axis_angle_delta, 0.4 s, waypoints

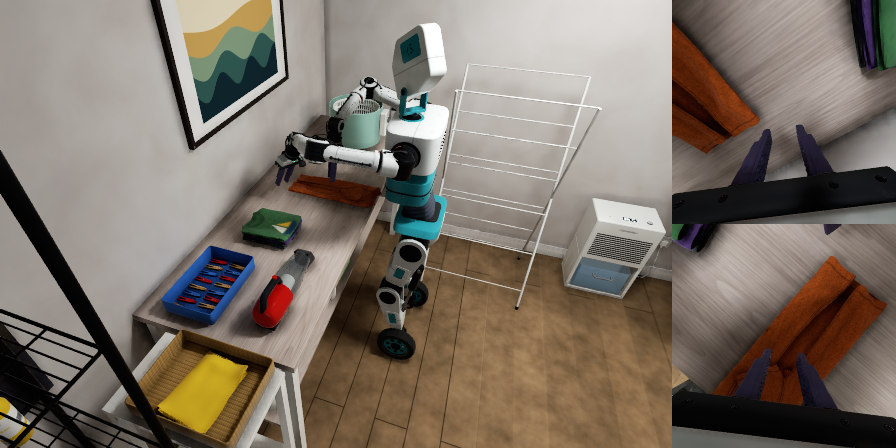R 418 -9 93, 4 12 -99, 53 -85 -8, 43. L 630 93 86, 38 -5 -92, 39 91 11, 42. Base. Camera -171 1518 1111, 27 -73 -62, -94 -35 0

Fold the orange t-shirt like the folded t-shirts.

right position: 7.5 -7.9 0.4; rotation: -0.10 -0.26 0.96 20.2; gripper: 4.3
left position: -1.0 -0.7 0.2; rotation: -0.06 0.27 -0.96 27.3; gripper: 4.6
base: 0.0 0.0 0.0
